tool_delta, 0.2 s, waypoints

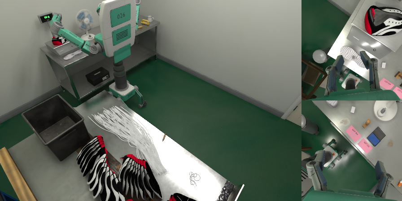R -551 910 2212, -34 94 5, 15 0 99, 116. L -1068 946 1990, -27 96 2, -7 -4 100, 46. Base. Camera 1284, 0 72 70, 100 0 0

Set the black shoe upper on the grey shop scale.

done
